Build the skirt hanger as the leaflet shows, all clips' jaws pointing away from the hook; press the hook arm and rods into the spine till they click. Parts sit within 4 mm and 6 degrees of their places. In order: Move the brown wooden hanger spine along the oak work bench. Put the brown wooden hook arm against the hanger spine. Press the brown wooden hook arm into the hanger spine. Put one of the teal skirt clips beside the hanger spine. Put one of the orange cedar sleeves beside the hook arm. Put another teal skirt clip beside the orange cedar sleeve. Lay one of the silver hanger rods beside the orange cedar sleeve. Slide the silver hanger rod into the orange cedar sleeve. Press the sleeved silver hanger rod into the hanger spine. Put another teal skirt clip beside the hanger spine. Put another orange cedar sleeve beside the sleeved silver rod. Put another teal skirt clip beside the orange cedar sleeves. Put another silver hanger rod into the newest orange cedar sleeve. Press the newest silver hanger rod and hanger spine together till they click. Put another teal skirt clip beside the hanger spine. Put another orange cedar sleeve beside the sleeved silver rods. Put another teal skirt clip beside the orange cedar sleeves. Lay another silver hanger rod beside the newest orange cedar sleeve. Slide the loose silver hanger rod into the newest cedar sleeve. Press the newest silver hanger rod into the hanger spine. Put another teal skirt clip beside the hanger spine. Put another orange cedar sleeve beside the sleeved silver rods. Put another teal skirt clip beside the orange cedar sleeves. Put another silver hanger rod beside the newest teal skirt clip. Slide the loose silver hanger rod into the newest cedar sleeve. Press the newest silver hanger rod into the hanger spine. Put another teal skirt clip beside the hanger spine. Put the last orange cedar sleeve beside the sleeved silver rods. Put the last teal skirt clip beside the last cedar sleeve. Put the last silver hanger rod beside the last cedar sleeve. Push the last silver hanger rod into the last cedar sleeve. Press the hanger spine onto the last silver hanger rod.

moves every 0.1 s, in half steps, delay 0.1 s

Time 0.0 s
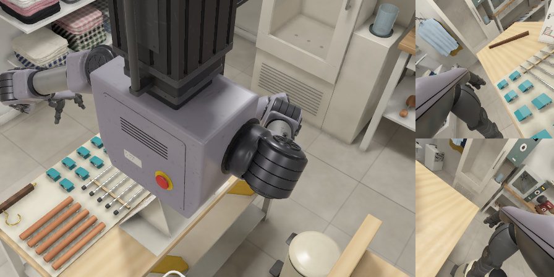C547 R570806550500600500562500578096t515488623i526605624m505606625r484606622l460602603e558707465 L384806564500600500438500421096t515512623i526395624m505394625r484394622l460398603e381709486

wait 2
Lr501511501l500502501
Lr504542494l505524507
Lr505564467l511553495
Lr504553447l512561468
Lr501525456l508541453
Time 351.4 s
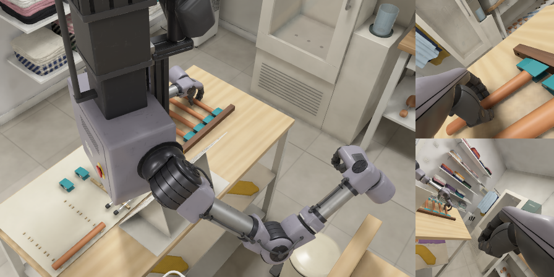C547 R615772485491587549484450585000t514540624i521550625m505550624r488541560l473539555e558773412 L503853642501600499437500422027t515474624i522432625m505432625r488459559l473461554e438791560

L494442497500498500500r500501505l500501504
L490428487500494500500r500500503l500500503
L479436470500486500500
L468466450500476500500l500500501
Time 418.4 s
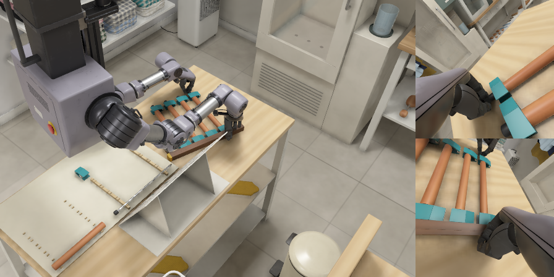C547 R539851586502594467498533594000t515536625i520545623m505541621r488541560l473539555e480795529 L493853658500600501416500447000t515460624i521450625m505451625r488459560l473461555e418803586

R504514478i500504501 L487502513i500502499
R505514475 L485502520
R507506481 L486500522
R506500491i500499500 L491498516
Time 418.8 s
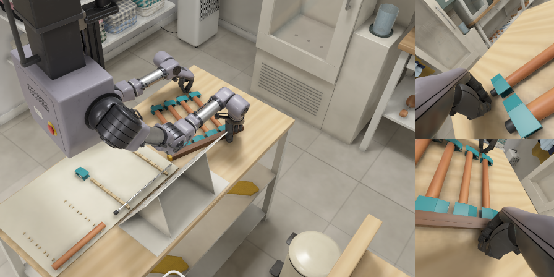C547 R540853581501594466497534594000t515539624i521551625m505547624r488541560l473539555e481796526 L491854661500600500415500447000t515459624i521449625m505451625r488459560l473461555e416802590

R506500494
hold
Rt501503500 Lt501496499i500503499
hold
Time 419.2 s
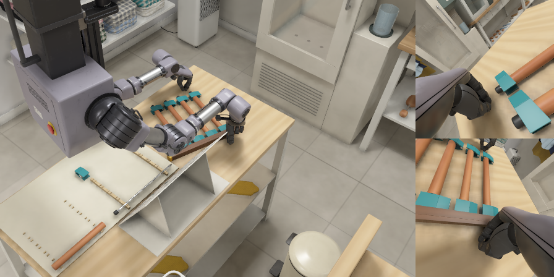C547 R541853580501594466497534594000t515540624i521551625m505549624r488541560l473539555e481796526 L490853663500600500415500447000t515459624i521449625m505451625r488459560l473461555e416802590

Ri500498499
R500498500m500499499 L500500500
R500490500e500488500 L500490500e500488500
R500474500e500472500 L500474500e500472500
R501460502e500460500 L501460502e500462500
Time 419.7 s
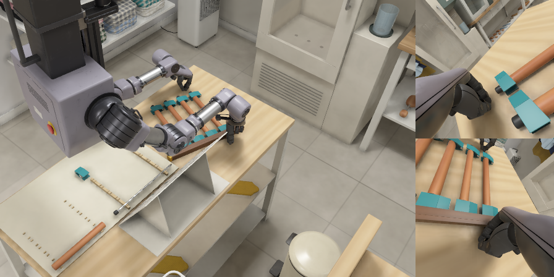C547 R541852580501594466497534594000t515540624i521551625m505549624r488541560l473539555e481795526 L490852663500600500415500447000t515459624i521449625m505451625r488459560l473461555e416801590

R500454500e500460500 L501454502e500460500
R500454500e500460500 L500454500e500460500
R500464500e500460500 L499462498e500460500
R500478500e502466499 L500478500e500466500
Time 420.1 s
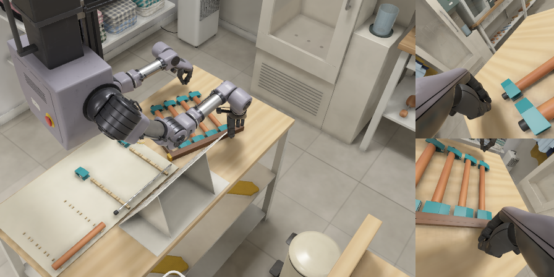C547 R541842580501594466497534594000t515540624i521551625m505549624r488541560l473539555e481787526 L490842663500600500415500447000t515459624i521449625m505451625r488459560l473461555e416792590

Rt501503499 L500492500
hold
hold
hold
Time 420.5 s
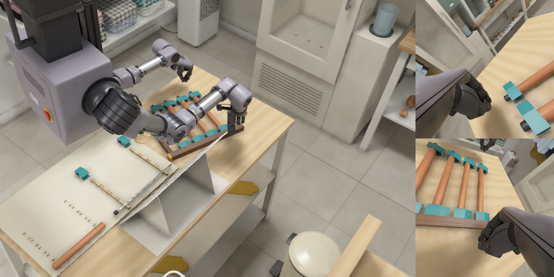C547 R541839580501594466497534594000t515540624i521551625m505549624r488541560l473539555e481782526 L490840663500600500415500447000t515459624i521449625m505451625r488459560l473461555e416788590

hold
R502456496 L491482497500496500500t500499500i500501500m500498500r500500501
R506414491 L479468495500492500500t500511502i501489502m500486502r500501503l500501502
R515402490 L469476494500486500500t500525501i502476501m500472501r500501505l500501504
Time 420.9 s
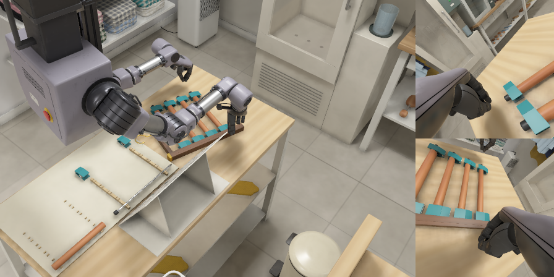C547 R541836580501594466497534594000t515540624i521551625m505549624r488541560l473539555e481782526 L489838663500600500416500446000t515459624i521448625m505451625r488459560l473461555e415789590

R527408489 L463490491500482500500t500529500i503472500m500469500r500501505l500501504
R548416485 L458498487500480500500t500522499i502482499
R566428480 L459500489501480502500i501488499
R575434476 L457500490501480502500
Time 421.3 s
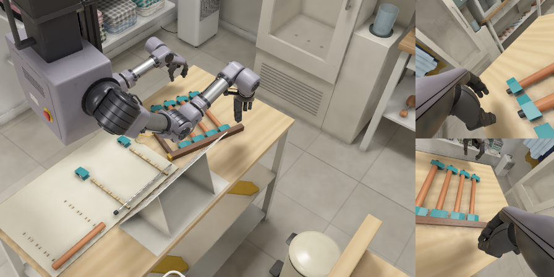C547 R547816578501594466497534594000t515540624i521551625m505549624r488541560l473539555e487778526 L481835660501600500423501436050t515486625i523422626m505420625r489460566l473463559e410794584

R578436476t500503499 L457500490500480500500
R575438476501500502500 L457500490500482500500
R573436475504500502500 L457500490501482502500
R557436477513496501500 L460500491501480502500
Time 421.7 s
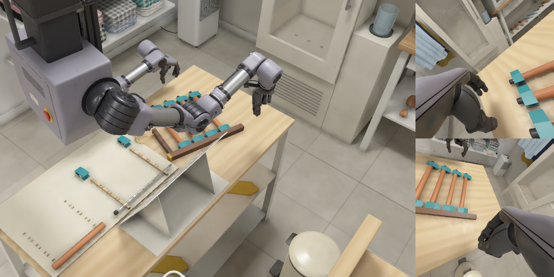C547 R564801572501594466497534594000t515540624i521551625m505549624r488541560l473539555e502766525 L471835658500600501434501425058t515490624i524417626m505417625r489460566l473463559e404798579

R539436476524492503500t500504499m500500501 L457502490500480500500
R515448480531488506500 L456502488500480500500
R497458485533488507500m500499500 L454502490501480502500
R485468488533488507500t501504499 L457500490501480502500
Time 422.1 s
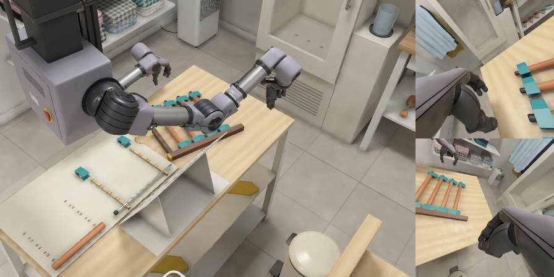C547 R573788568499598481491519598000t515540624i521551625m505549625r488541560l473539555e512761518 L462835656500600501446501416058t515490624i524417626m505417625r489460566l473463559e398801573

R481472489533488507500 L457500490500480500500
R477476491532488508500 L457500490500482500500
R474480493532488508500 L457500490501482502500
R474480493534488508500 L457500490501480502500
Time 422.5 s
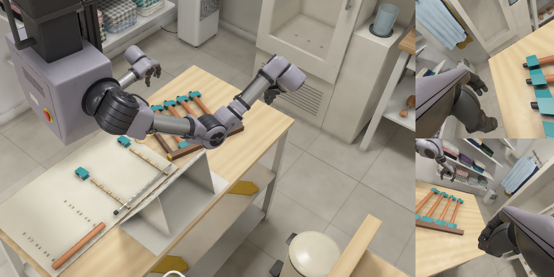C547 R569781567495600505481494598000t515541624i521551625m505549625r488541560l473539555e514767507 L453835653500600502459502409058t515490624i524417626m505417625r489460566l473463559e392803569

R473480492534488508500 L459502489500480500500
R473480492533488507500 L459502489500480500500
R472480495532488508500 L457500490501480502500
R474480493533486509500 L457498490501480502500
